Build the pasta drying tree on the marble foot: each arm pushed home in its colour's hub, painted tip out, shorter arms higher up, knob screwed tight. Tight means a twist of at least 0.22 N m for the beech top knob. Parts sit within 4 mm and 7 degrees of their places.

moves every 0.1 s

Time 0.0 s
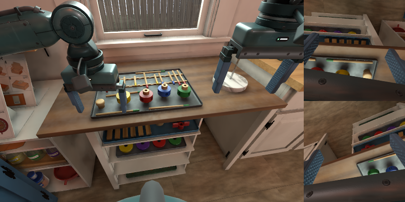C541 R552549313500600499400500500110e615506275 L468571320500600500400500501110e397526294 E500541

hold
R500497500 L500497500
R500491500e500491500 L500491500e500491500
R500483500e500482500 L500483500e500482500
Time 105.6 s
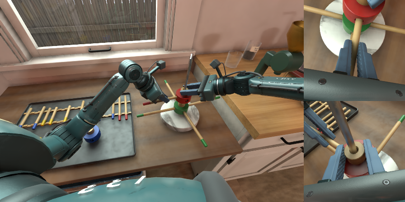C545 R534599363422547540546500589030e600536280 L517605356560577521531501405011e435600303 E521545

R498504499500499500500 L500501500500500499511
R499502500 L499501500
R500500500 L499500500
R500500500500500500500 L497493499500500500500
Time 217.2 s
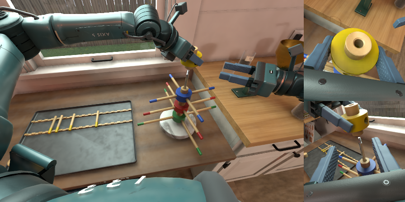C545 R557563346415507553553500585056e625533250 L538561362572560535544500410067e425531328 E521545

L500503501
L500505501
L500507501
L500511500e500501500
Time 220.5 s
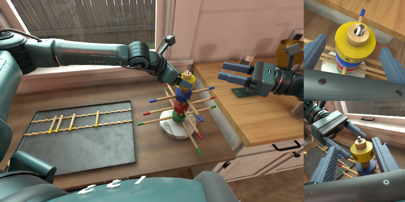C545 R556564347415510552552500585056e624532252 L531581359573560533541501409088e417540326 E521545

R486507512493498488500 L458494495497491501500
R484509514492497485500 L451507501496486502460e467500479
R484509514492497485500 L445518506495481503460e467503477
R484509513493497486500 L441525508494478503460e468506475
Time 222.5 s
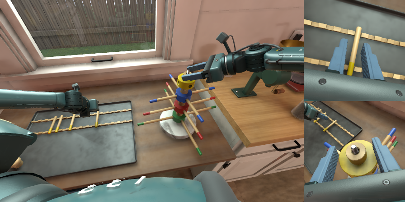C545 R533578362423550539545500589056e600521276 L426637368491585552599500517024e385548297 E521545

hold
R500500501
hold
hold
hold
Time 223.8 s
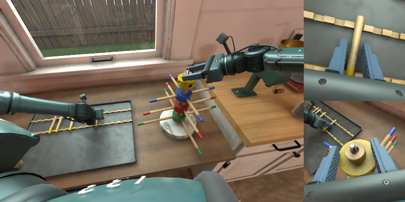C545 R533579363423550539545500589051e600521276 L428652368492585552599500516024e391554304 E521545

hold
hold
L500500500500500501476
hold
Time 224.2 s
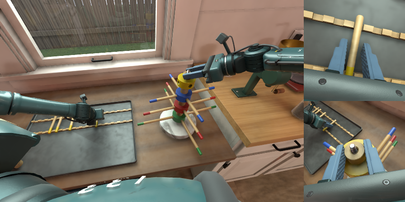C545 R534579363423550539545500589030e600521276 L429653368491585552599500516021e391554304 E521545

L500500500
hold
hold
hold
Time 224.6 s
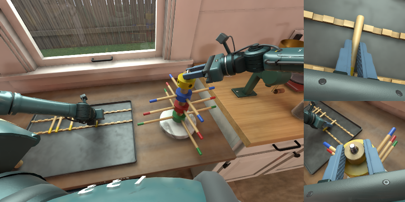C545 R534579363423550539545500589030e600521276 L429653368491585552599500516011e391554304 E521545

L500491500
L501480500500501499500
L509466498500506499500
L519456497500511500500
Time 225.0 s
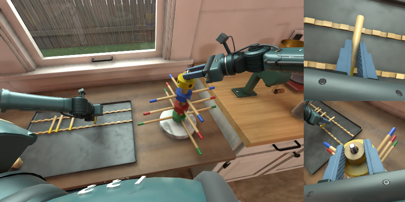C545 R534579363423550539545500589030e600521276 L431642368495585553600500510011e388551301 E521545

L533454495500517500500
L543458492500522500500
L548460492500525500500
L550460491500525500500
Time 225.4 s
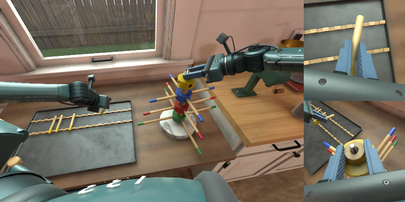C545 R534579363423550539545500589030e600521277 L447625365510585552598500481011e385546298 E521545

L549459491500525500500e504492507
L549459491500525500500e507490511
L549459490499525500500
L548461490499525500500
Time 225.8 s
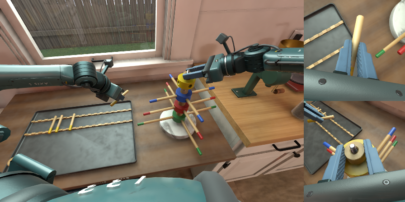C545 R533579363423550539545500589030e600521277 L471604360530585543582500442011e388542302 E521545

L549461490500526500500
L548462489500525500500
L549463489500525499500
L549466489500525499500e525487523
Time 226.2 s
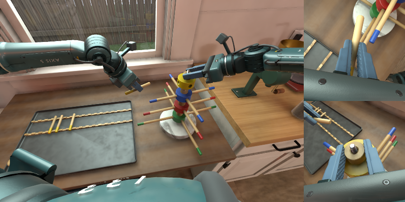C545 R533579363423550539545500589030e600521277 L493588355545585529554500416011e396539311 E521545

L545474491500522500500e528487523
L540483494500518500500
L533496499500512500500
L526507502500507500500
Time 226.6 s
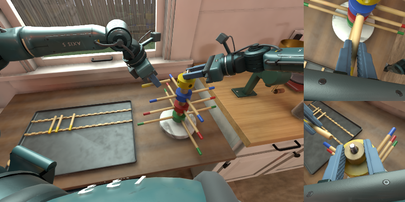C545 R533579363423550539545500589030e600521277 L508582353549585518533500406011e408535321 E521545

L519511503
L511510503
L505505502
hold
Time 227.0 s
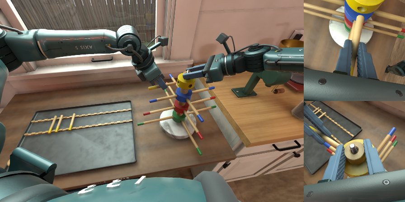C545 R533579363423550539545500589030e600521276 L514586354550585517531500405011e414536324 E521545

L500500500
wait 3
L503500502
L506501503500501500500
R500503500 L509501503
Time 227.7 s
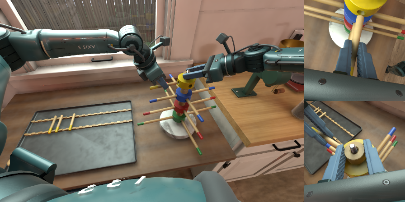C545 R533579363423550539545500589030e600521276 L515586355550585516530500405011e415536324 E521545

R499506500 L510500504
R497508499499499499500 L511499504500500499500
R495509498 L511499504501500498500
R494510498 L514499504501501498500
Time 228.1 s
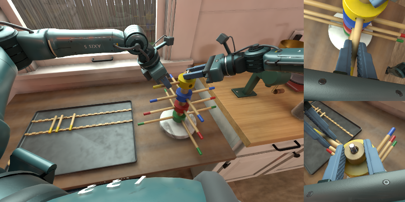C545 R534579363423550540546500589030e600522277 L519586356550585516530500405011e419537327 E521545

L519499506
R492510497498497500500 L522499506
R491510497 L522498506502501496500
R490510497
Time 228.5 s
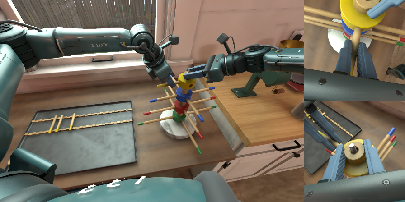C545 R534579363423550540546500589030e600522277 L522586357550585516530501405011e422536328 E521545

hold
L513498503
hold
R492509497 L511498503
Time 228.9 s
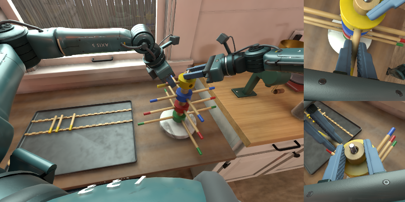C545 R534579363423550540546500589030e600522277 L523586357550585516530501405011e423537328 E521545

R495507498499499500500 L505499501500500498500
R498504499 L500500500500500500511
R499502500 L499500500
R500501500500500500500 L498499500
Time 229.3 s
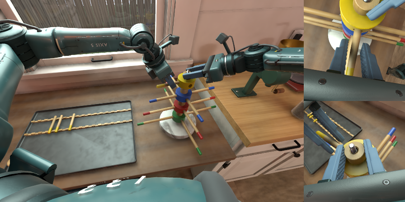C545 R534579363423550539545500589030e600522277 L522586357550585516530501405022e422536328 E521545

L497492499
L493483498500499500500e492489496
R500501500499504500500 L482478499500496500500
R500501500500509500500 L469478501500492500500
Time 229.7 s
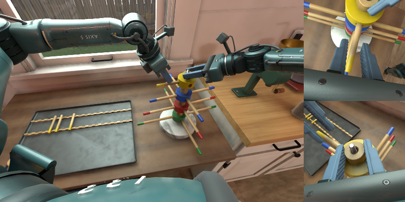C545 R534578363424550541547500588030e600521276 L518579356549585518533501406022e418533326 E521545

R500501501500514500500 L454488502500486500503
R500501501499519500500 L443500503500482500500
R501501501499521500500 L439510504500481499500
R501501501499521500500 L439517505500481500500
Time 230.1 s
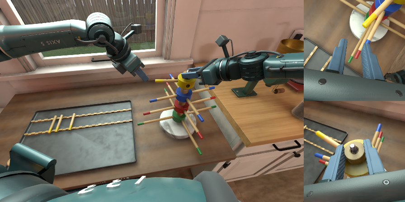C545 R534578363440550562572500570030e602517273 L491579358543585531558501418025e400534314 E521545

R502501501500520500500 L442524504499481500500
R502501501500521500500 L445530503499481500500
R502501501499521500500e492494504 L446533503500481500500
R501501501499521500500 L445534503500482500500
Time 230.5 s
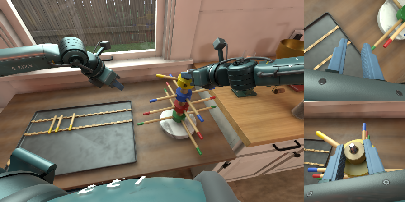C545 R535579364462550578590500544030e600513273 L467592360533585542579500439025e386540299 E521545

R501501500500521500500 L445534503500482500500
R502501500500521500500 L445534503500481501500
R502501501499521500500 L445534503500481501500
R501501501499521501500 L445535503500482500500
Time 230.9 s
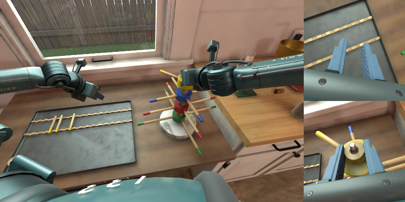C545 R535579364489550586599500513030e593512277 L442607361519585549593500463025e378541286 E521545

R501501500500521500500e474496512 L445535502500482500500
R502502500500521500500 L445534502500482500500
R502502500499521501500 L445534502500481500500
R501502500499520501500 L446533502500481500500e499502494
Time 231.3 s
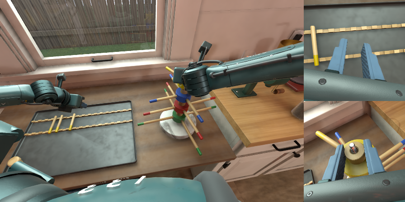C545 R536578364516550585598500481030e582511282 L418623362505585553600500490025e376541279 E521545

R501502500500520501500 L445533502500482501500e500503497
R501502500500520501500 L446532501500483501500e502503502
R500502500499517501500 L457526501500486500500e503501505
R500502500499512501500 L470519501500490500500e503501506
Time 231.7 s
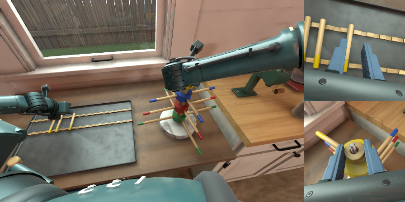C545 R537578364537549579591500458030e571513286 L399634363494585553599500512025e376541280 E521545

R500502500 L486509501500495500500e502501503
L496502500e501501501
R500502500499500501500 Le500501500
hold
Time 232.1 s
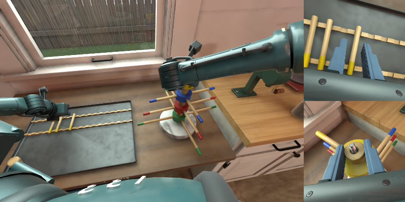C545 R537578364541549577588500453030e569514287 L395637363492585552599500516025e376542281 E521545

R499502500499500500516 L501502500
L502510501
R499502500499500501500 L503520501
L504527501
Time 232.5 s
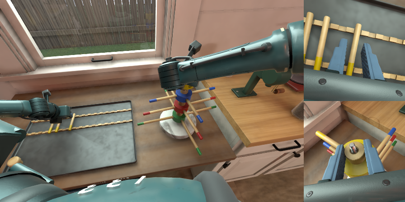C545 R537578364541549577588500453030e569514287 L396643363492585552599500516025e378543284 E521545

L504528501
L503524501500500501500
L501517500
R501499501 L500509500
